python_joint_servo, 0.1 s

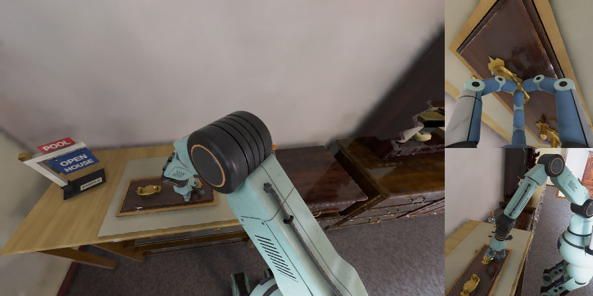R joints -41 39 101 -39 29 -45, 435 328 49, 28 -5 -96, -45 88 -17, 9, tips 0 -13 133, 13 7 132, -9 5 132. Torso joints 273. Base. Camera 53 202 724, 69 -7 -72, -10 -99 0
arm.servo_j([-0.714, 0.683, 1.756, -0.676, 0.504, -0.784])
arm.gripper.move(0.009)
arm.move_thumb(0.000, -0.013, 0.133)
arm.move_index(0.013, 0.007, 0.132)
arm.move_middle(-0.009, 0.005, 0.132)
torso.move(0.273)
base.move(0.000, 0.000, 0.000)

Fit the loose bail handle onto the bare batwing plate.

arm.gripper.move(0.012)
arm.move_thumb(0.000, -0.015, 0.133)
arm.move_index(0.015, 0.008, 0.132)
arm.move_middle(-0.011, 0.006, 0.132)
